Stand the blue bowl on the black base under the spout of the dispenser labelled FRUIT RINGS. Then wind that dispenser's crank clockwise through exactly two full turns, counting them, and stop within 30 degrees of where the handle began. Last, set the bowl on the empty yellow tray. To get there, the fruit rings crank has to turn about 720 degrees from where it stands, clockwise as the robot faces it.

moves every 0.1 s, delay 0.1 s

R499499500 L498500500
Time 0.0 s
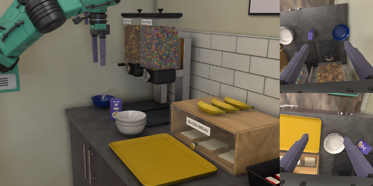C515 R461549548500600500456500590080e432502482 L436516648500600500456500590080e373486622

R499501500 L498501500
R499506500e501506501 L498506499e502508500
R499512500e500513501 L498512499e503515499
R499516500e500519501 L498517500e503521499
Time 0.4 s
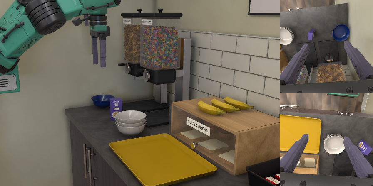C515 R461551548500600500456500590080e433503482 L436518648500600500456500590080e373487622

R499521499e501521501 L499522500e501521501
R499526499e502523499 L499527500e497520503
R498524500e501522500 L498524500e498519502
R498520500e501520501 L497520499e500520500
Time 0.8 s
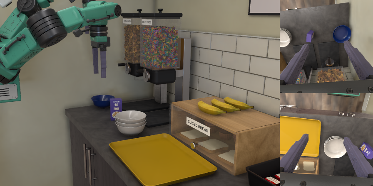C515 R461561548500600500456500590080e433512482 L436529648500600500456500590080e372496622

R498518500e500519501 L498519499e502521500
R498517500e500519502 L498518499e503522500
R499518500e501520502 L499518500e503522499
R499518500e501520501 L499518500e503521499
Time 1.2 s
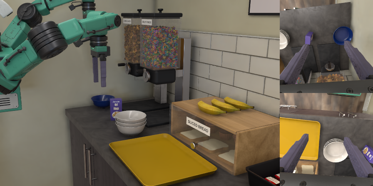C515 R461570548500600500456500590080e433521482 L436537648500600500456500590080e372504622

R499519500e500519501 L498519500e502520500
R499519500e500519501 L498519499e501521500
R499518500e500520501 L498518499e502521500
R499519499e501520501 L498519500e502521500
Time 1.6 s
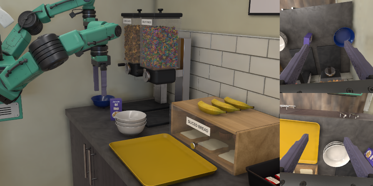C515 R461578548500600500456500590080e433530482 L436546647500600500456500590080e372513622

R499519499e500520501 L499519500e502521500
R499518500e500519501 L499519500e502521499
R499518500e500519501 L498519500e502521499
R498516500e500519502 L498516499e504522498
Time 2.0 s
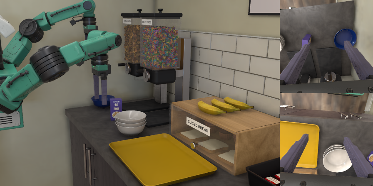C515 R461588548500600500456500590080e433540482 L436556648500600500456500590080e372524622

R498511500e500516502 L498511499e507521497
Le506513498
hold
hold
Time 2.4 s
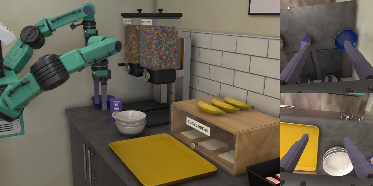C515 R461591548500600500456500590080e432545483 L436558647500600500456500590080e373529621

hold
hold
R495503512502504502460
R491506526505508504500
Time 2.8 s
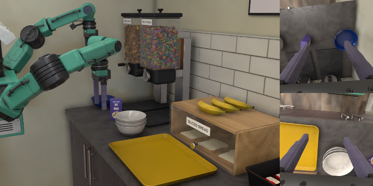C515 R460591550499600501458498591078e433544484 L436558647500600500456500590080e373529622

R487507538507511506500
R484508544508513508500
R483509546509513508500e508500521
R483509546509513508500e507500521
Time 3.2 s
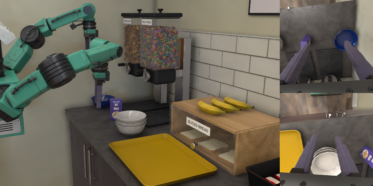C515 R455595565490599511474487596040e436545490 L436558648500600500456500590080e373529622

R484508547509514508500e507503521
R484507548510514508500e508505521
R484507548510514509500e507506520 L499500500
R484507547510514509500e506506520
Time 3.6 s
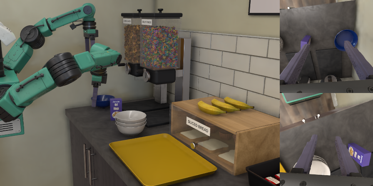C515 R448598586482595526496473596040e439545499 L436558648500600500456500590080e373529622

R485507547510514508500
R485507547509514508500
R485507546509514508500
R486507546510514508500
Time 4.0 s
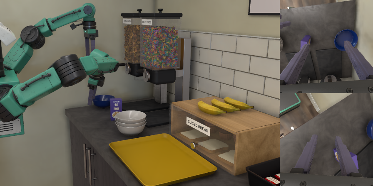C515 R441602606477588541520463591040e441548509 L436558648500600500456500590080e374529622

R487507545510514508500e502508521
R487507544510515508500
R487506544510515508500
R487506543510514508500
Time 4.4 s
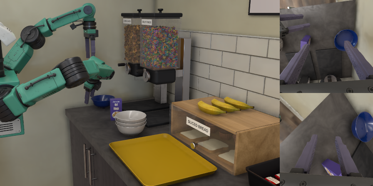C515 R435605626477579557544456578040e442551518 L436558648500600500456500590080e374529622

R488505543509514508500
R488504542509514508500
R489502542510514508500
R490500541510514507500
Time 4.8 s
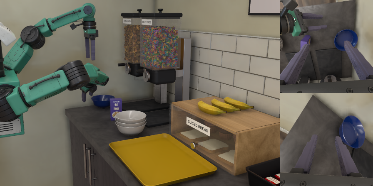C515 R429608647482566573566454559040e440557532 L436558648500600500456500590080e374529622

R491497541509514507500
R492494540509514508500
R495493535508513507500
R498496528507510505500
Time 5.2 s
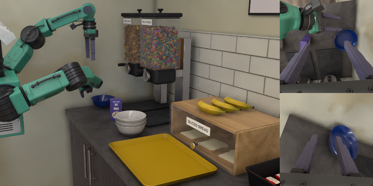C515 R426607665490556582582457539040e434560544 L436558648500600500456500590080e374529622

R501505520505506503500
R505513512
R504510505
R501503500
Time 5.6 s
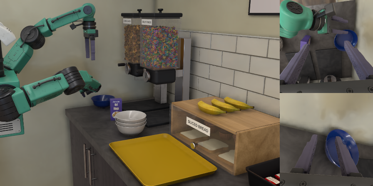C515 R427610671493552585585458533040e432565548 L436558648500600500456500590080e374529622

hold
hold
R500499499
hold
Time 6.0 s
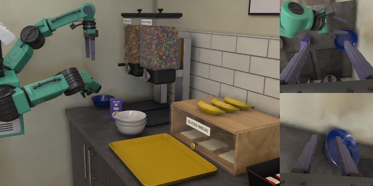C515 R427611671493552585585458533040e432566549 L436558648500600500456500590080e374529622

R502506503
R506517510
R509525514
R508527514
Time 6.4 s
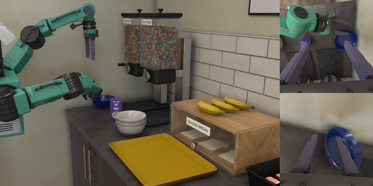C515 R430617676493552585585458533040e430575553 L436558648500600500456500590080e374529622

R507522512
R505515508500501499500
R503508504
R501503500
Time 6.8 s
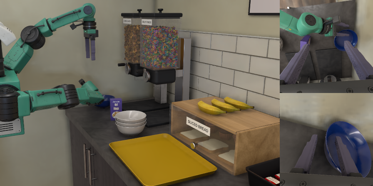C515 R432625680493552585584458533040e425583557 L436558648500600500456500590080e374529622

hold
R500499498
R500498499500500500460
hold
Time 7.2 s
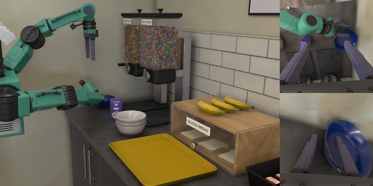C515 R432625680494552585584457532040e423585558 L436558648500600500456500590080e374529622

R499499498
hold
hold
hold
R500496497
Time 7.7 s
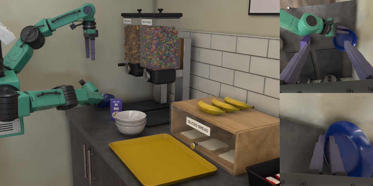C515 R432625680494553585584458533009e423585558 L436558648500600500456500590080e374529622

R501490495
R503483493
R504477490
R502479490
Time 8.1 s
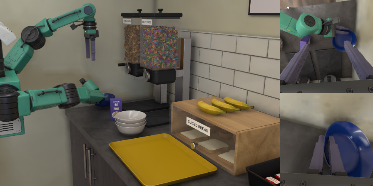C515 R433623679493553585585459533009e426582556 L436559648500600500456500590080e374529622

hold
hold
hold
hold
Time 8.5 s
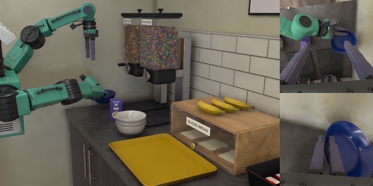C515 R434618677493553585585458533009e428578554 L436558648500600500456500590080e373529622

hold
R499496497501500498500
R499495496e502495498
Re502496499
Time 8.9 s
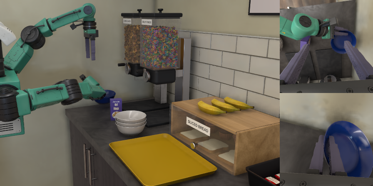C515 R434618677493553585585458533009e429577554 L436558648500600500456500590080e373529622

R500496497501500499500
hold
hold
hold
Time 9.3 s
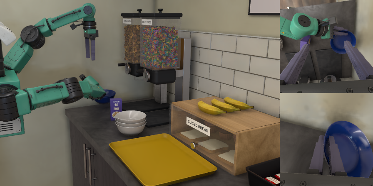C515 R434617676493552585585458533009e429576553 L436559648500600500456500590080e373529622

R496491487
R492483473
R490476461
R488472455501500499500
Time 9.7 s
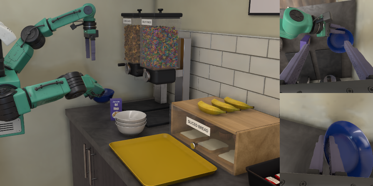C515 R432614669494552585585457532009e433570548 L436559648500600500456500590080e373529622

R490470454500501499500
R494468456500502500500
R501466458500502500500
R508466459500502499500
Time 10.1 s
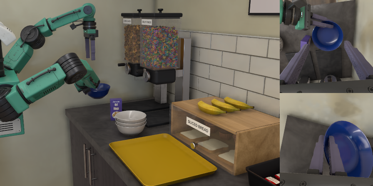C515 R429601650497552585586458529009e437550532 L436558648500600500456500590080e373529622

R517469460500503499500
R525473460500504500500
R532481461500504500500e503500460
R537489462500505499500e504505463
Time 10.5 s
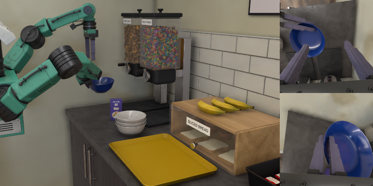C515 R438589633501553585587458525009e437542513 L436558648500600500456500590080e373529622

R541495464500506499500e505510468
R544499467500506499500e504512473
R546505471500506499500
R547510476499507499500
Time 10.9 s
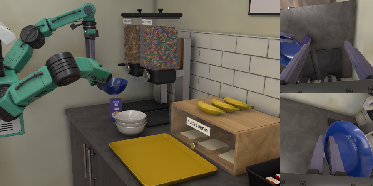C515 R456589619508553584589459518009e438545499 L436558648500600500456500590080e373529622

R547516486499508499500
R545520498499509499500
R539525509499509499500
R533527516500509499500
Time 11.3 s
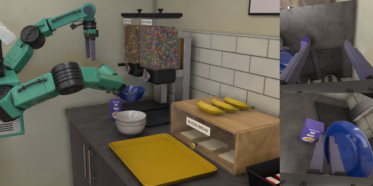C515 R477597615517555582591460508009e442552497 L436558648500600500456500590080e373529622

R527525520500508499500
R524521522499508499500
R524517523499509499500
R526514523500509498500
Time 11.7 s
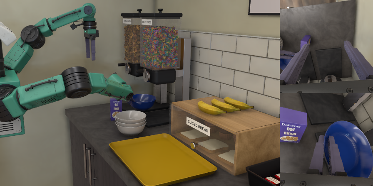C515 R490609624526557578592461498009e445558510 L436558648500600500456500590080e373529622

R528512522500509498500
R529511520500509499500
R529510518500509499500
R527508515499509498500
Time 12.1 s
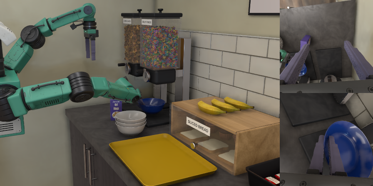C515 R503616634535558573591461487009e445566526 L436558648500600500456500590080e373529622

R519506511499507498500e488532534
R511504507500504498500
R505506501
R500505500500501500531
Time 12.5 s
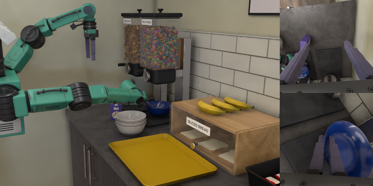C515 R511621638542559570590461480009e440578539 L436558648500600500456500590080e373529622

R498503498
R497500498500500499500
hold
R498500499
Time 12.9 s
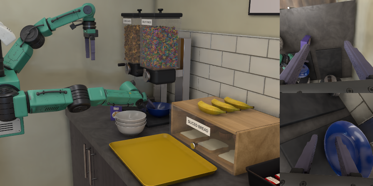C515 R511622638542559569589461479040e439581541 L436558648500600500456500590080e373529622

hold
hold
hold
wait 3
R497499498
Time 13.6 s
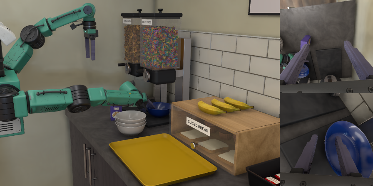C515 R511622639542559569589460479040e439581541 L436558648500600500456500590080e373529622

hold
R498499499
hold
hold
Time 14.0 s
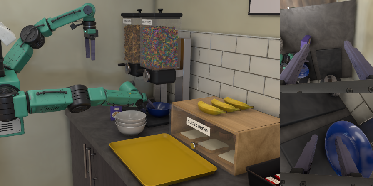C515 R511622639542559569589460479040e439581541 L436558648500600500456500590080e373529622

R493489492
R488480485
R484478482501501501500
R481481484501502503500e505473477
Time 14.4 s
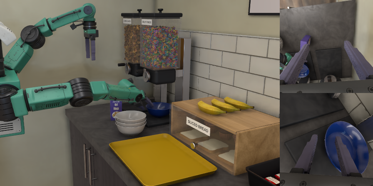C515 R508617635542558569589460479040e442573534 L436558648500600500456500590080e373529622

R477481485503505507500e502473479
R474479484504509511500e498470479
R478474481505511513500e497473479
R486468479506511513500e497479478
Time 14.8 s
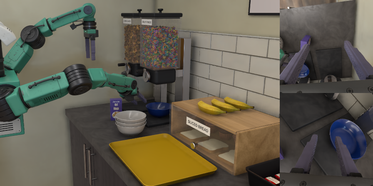C515 R498607627543560568590475466040e443556522 L436558648500600500456500590080e373529622

R493466480506511513500e497484481
R496467482506511514500e497489485
R496468484506511514500e498492487
R495469485505512514500e497492489
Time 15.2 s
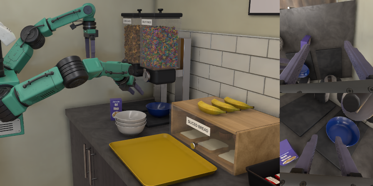C515 R496593619542562567586497449040e441549513 L436558648500600500456500590080e374529622

R493470486505512513500e494488491
R490471488506511513500
R489472489506511513500
R489472490506511513500
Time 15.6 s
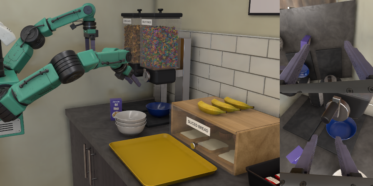C515 R492580614540565565574518436040e438544509 L436558648500600500456500590080e373529622

R491471491506511513500
R493470492506511513500
R496470492506512513500
R500471493506512512500
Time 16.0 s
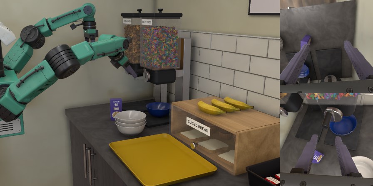C515 R490568610538567564556538427040e435539507 L436558648500600500456500590080e373529622

R504473494505510511500
R506479497504508510500
R507492503503505506500
R508504508502503502500
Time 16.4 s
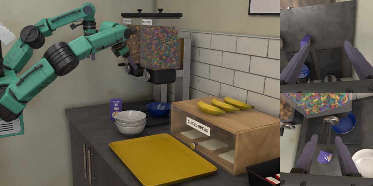C515 R492559609537568563541549423040e435538510 L436558648500600500456500590080e373529622

R505505506
R501502502500500500500
hold
R498499499
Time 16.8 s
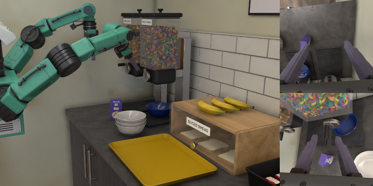C515 R494561611536568563540550423040e435540513 L436558648500600500456500590080e373529622

hold
hold
R500499500
R500500501
R499500500
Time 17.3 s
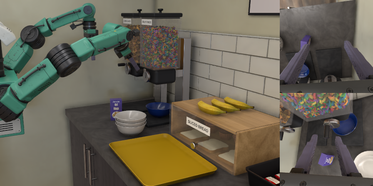C515 R494561611537568563540550423040e436540514 L436558648500600500456500590080e373529622

hold
hold
R503507507
R507516514
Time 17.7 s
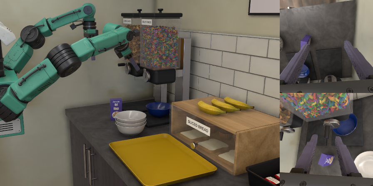C515 R494561612537568563540550423040e436540514 L436558648500600500456500590080e373529622

R509520518
R509519517
R507514513
R504509508
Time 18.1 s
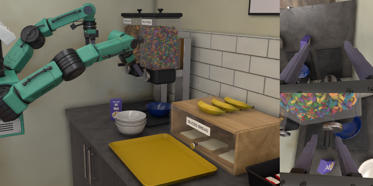C515 R499571620536568563540550423040e438546523 L436559648500600500456500590080e373529622

R501504503
hold
hold
R499500499500500500472
